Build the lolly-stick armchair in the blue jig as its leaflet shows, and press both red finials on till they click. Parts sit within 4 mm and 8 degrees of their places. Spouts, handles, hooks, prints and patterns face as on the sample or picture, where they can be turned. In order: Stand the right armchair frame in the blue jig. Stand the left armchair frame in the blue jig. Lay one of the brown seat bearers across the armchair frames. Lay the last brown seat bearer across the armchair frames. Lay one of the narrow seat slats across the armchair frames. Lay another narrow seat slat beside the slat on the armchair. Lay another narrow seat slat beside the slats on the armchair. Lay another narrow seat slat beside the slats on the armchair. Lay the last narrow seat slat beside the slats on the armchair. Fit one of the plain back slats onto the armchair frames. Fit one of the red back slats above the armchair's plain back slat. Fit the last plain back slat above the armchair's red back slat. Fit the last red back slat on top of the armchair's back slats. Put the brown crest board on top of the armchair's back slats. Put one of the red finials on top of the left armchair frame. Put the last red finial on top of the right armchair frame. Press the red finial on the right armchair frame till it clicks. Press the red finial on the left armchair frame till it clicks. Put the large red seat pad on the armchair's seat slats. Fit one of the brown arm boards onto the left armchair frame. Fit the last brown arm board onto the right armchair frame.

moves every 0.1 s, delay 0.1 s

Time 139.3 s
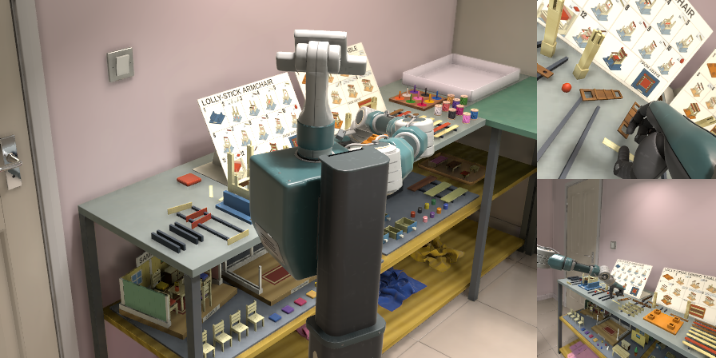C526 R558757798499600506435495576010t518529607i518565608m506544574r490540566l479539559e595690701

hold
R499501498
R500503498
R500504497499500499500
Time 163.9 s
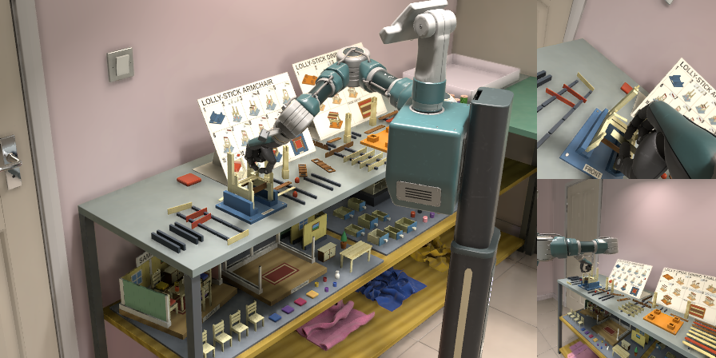C526 R496731734494600506426491566000t518534606i519555608m507545564r490542558l478541552e564669782

R487514511e500506500
R487519512e500508500
R488521510e499510500
R491518506
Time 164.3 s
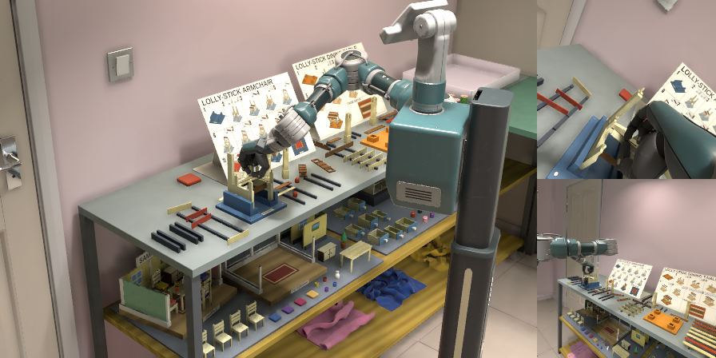C526 R490737739489599510425485565000t518534606i519555608m507545564r490542558l478541552e563672782

R495513503
R498508500
R500505499
R502502499
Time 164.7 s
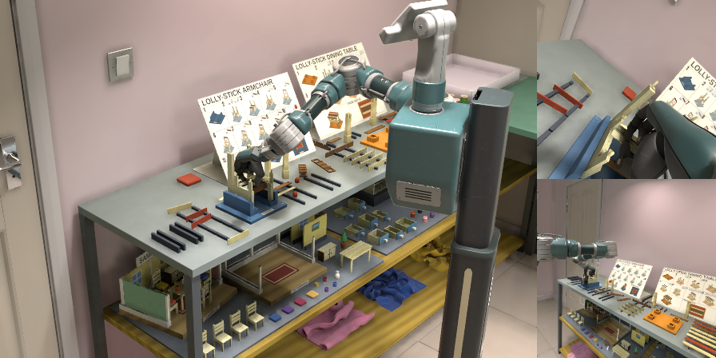C526 R487744741489599510425485565000t518534606i519555608m507545564r490542558l478541552e562675782

R504501499
R504501498
R503501497
R502500497t499504499i501495498
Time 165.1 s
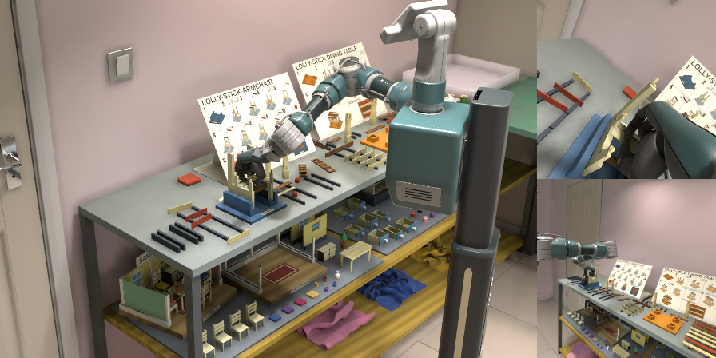C526 R488744741489599510425485564000t519535606i519556608m507545564r490542558l478541552e563676782

R501500497
hold
hold
hold
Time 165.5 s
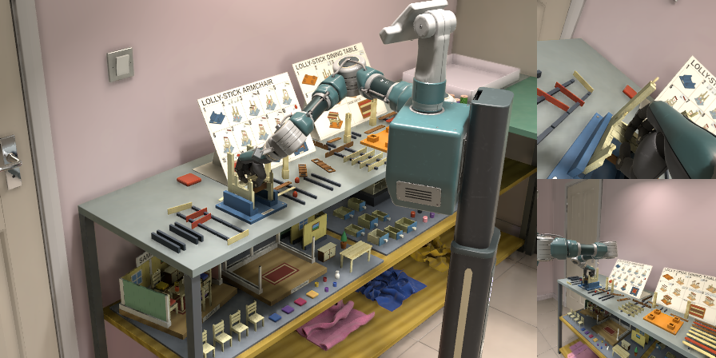C526 R489744740489599510425485565000t518535606i519556608m507545564r490542558l478541552e563676782

hold
Rt500502499i500497498
R500499499t500501500i500499500
R500497499t500499500i500501500
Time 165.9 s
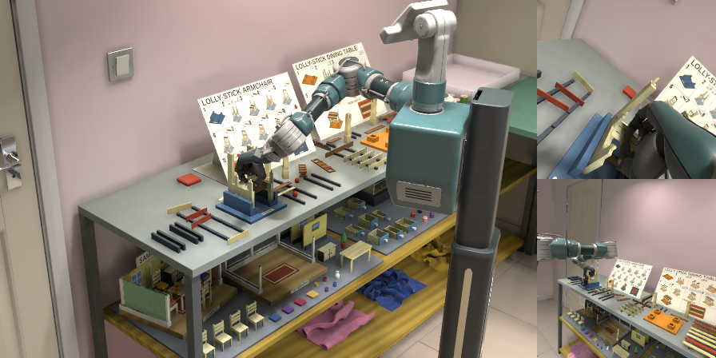C526 R489744740489599510425485565000t518535606i519556608m507545564r490542558l478541552e563676782

R500496499t500498500i500502500
R501494499t500497500i500503500
R502491498t500493502i499509500m500499505r500500503l500499503
R502482498500499500500t500496500i499507499m500500506r500500504l500499504
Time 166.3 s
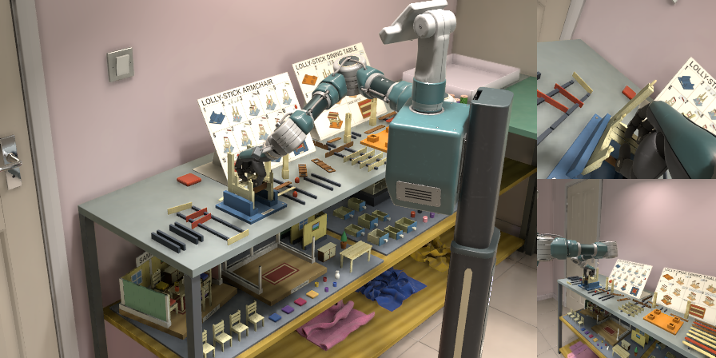C526 R489742741489599510425485565004t518532606i518558609m507544564r490542558l478541552e563675782

R501472499500498500500m499500506r500499503l500499502e507484503
R498464501499495499500m499500505r500500502l500500502e511480505
R496461503498491497500m500499504r500500502e515478506
R495467505498488496500m500500502l500500503
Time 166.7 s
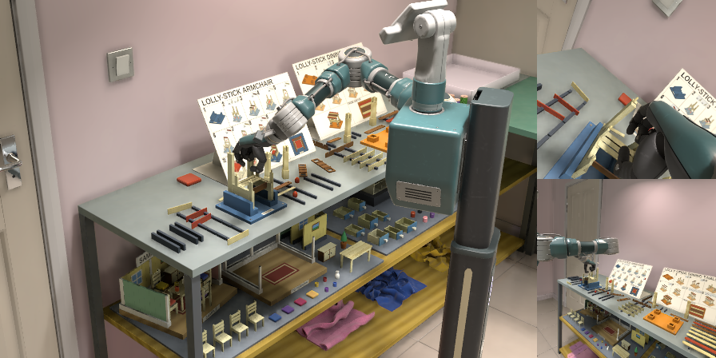C526 R488730741489599509422486561010t518529606i518565608m506544572r490541562l478540556e566670783

R494474506498485496500m500500502r500500502
R492482507497483495500m500500501r500500502
R492486508497483494500l501500501
R492491508498483494500r500499501
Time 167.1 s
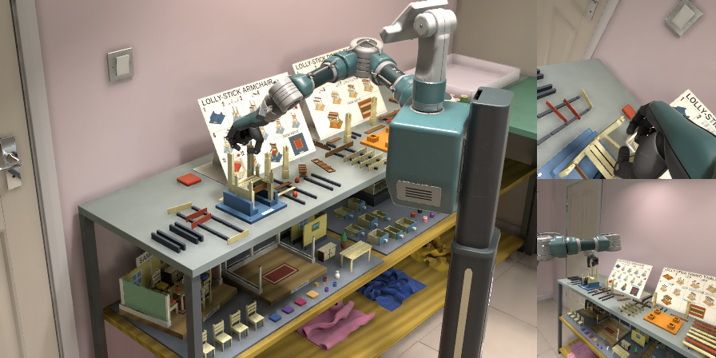C526 R485720744495600503409494542010t518529606i518565608m506543574r490541564l478540558e573664786

R492493507498482495500r500499501
R492495507498482494500l500499501
R492496507499483494500r500500501e501497500
R491497506500483494500
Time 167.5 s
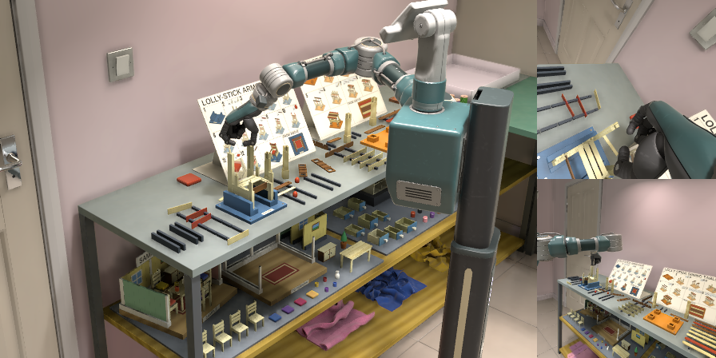C526 R482718748504600500402504518010t518529606i518565608m506543574r490540565l479539560e575664787

R491498506500482494500
R492500506500482494500
R492501506500482495500
R492502506501482495500
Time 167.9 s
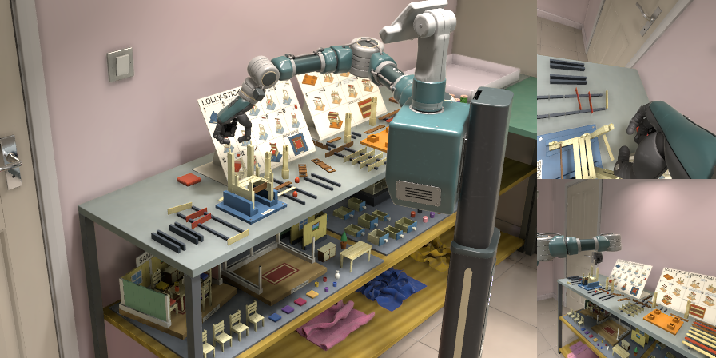C526 R478717751513599502401513492010t518529606i518565608m506543574r490540566l478539560e573664786

R492505506502483494500
R492509506502483494500
R493514506502483494500
R494520505502485495500
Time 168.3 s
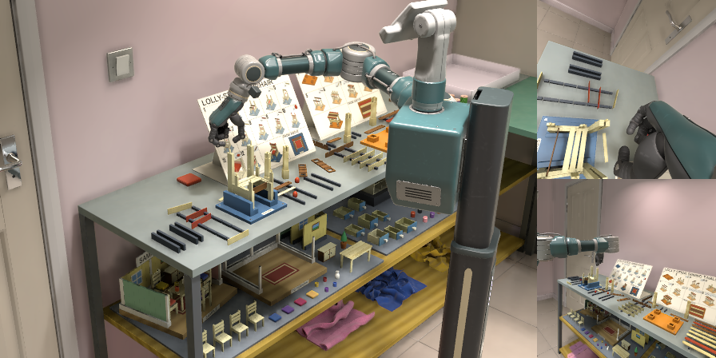C526 R475721754520598507408522468010t518529606i518565608m506543574r490540566l478539560e567666783

R494526504502487496500e486511492
R496535503502490498500
R497543501502493499500
R499546500501496499500
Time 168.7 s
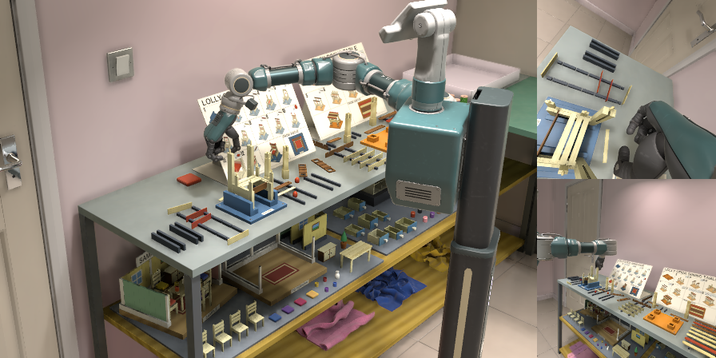C526 R473734757523596514416527453010t518529606i518565608m506543574r490540566l478539560e561672780

R499543500501498499500
R500536500501499500500e494517496
R501529499e496512497
R501519499
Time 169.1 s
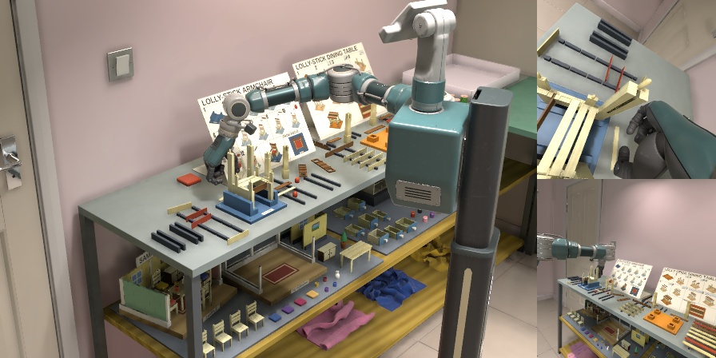C526 R472751757524596515418529450010t518529606i518565608m506543574r490540566l478539560e558680779

R501512499
R500505498
hold
hold
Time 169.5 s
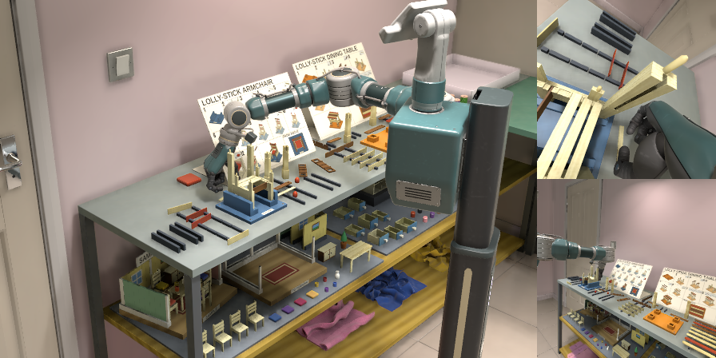C526 R472756757524596516418529450010t518529606i518565608m506543574r490540566l478539560e558683778

hold
R501500500
R501503500
R502505500
R502505499
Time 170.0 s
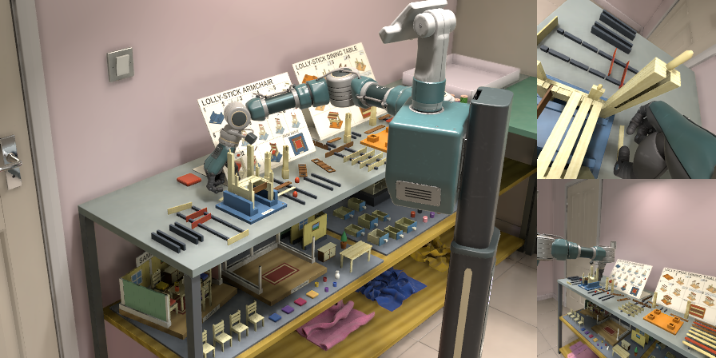C526 R473757757524596515418528450010t518529606i518565608m506543574r490540566l478539560e558683778

R502504499
R502505499
R502505500
R501505500
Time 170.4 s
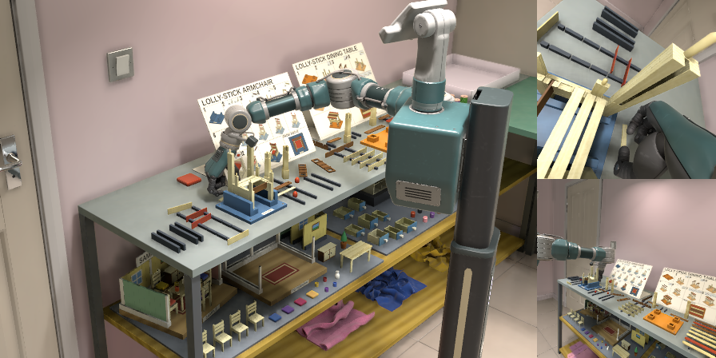C526 R473759758524596516418528450010t518529606i518565608m506543574r490540566l478539560e558685778

R501505499
R501505498
R500504499
R500503499
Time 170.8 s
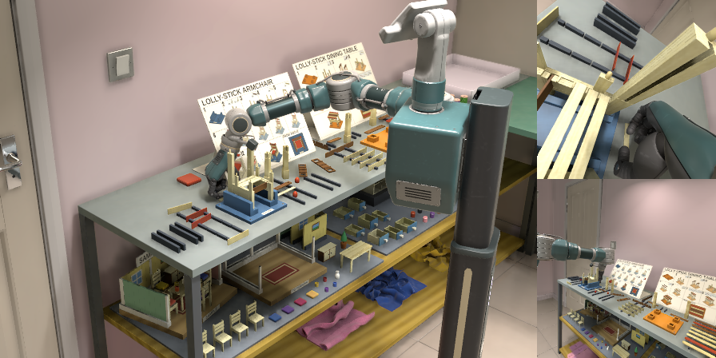C526 R473761758524596515418529450010t518529606i518565608m506543574r490540566l478539560e558686778

R500503499
R501503498
R501503499
R501499499
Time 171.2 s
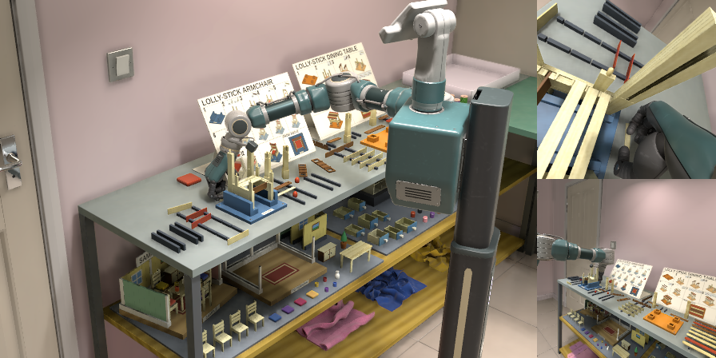C526 R473763758524596515418528450009t518529606i518564607m506543574r490540566l478539560e558687778

Ri500501501
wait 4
Ri499501501
hold
R499501500
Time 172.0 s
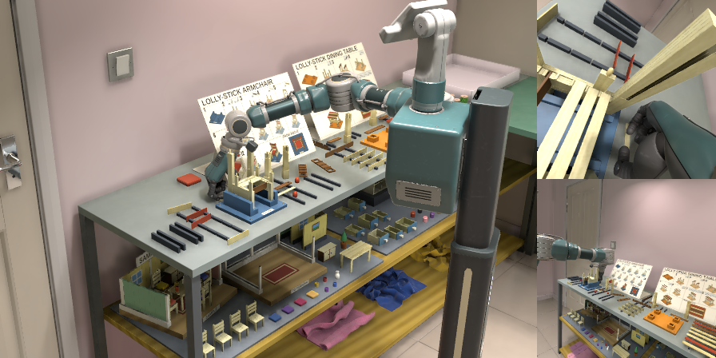C526 R473762758524596515418528450010t518529606i518564608m506543574r490540566l478539560e558687778

R495502502
R492502503
R491501503
R492501503
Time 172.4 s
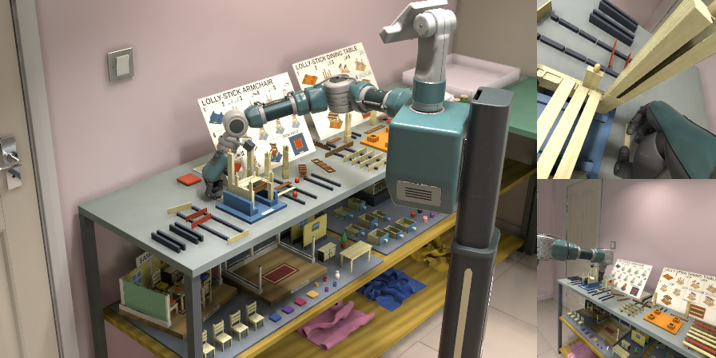C526 R471763759524596515418528450009t518529606i518564607m506543574r490540566l478539560e556688777

R492502503
R492502503i499502501
R492501503
R492501504
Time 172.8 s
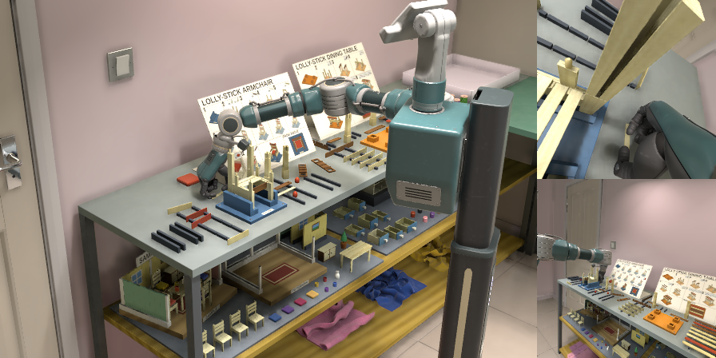C526 R467763761524596515418528450009t518529606i518563607m506543574r490540566l478539560e553689774

R492501504
R492501504i499503502
R492501503
R494502502
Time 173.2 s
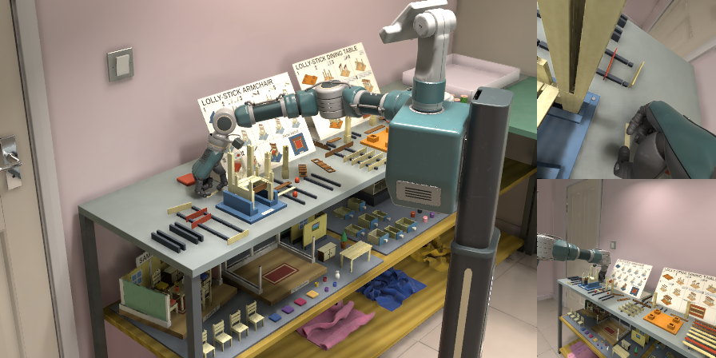C526 R463763763524596515418528450009t518529606i518564608m506543574r490540566l478539560e550690771

R498502500
hold
hold
R502501499
R502498499
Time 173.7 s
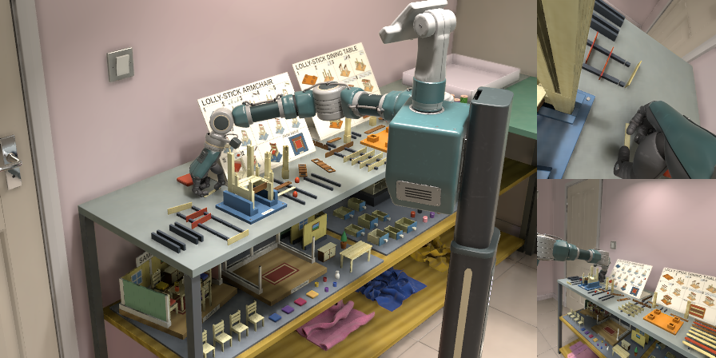C526 R461763764524596515418528450010t518529606i518564608m506543574r490540566l478539560e548690769

R502494499i499503501
R501488499
R501484498i500499499
R501485498i501498499
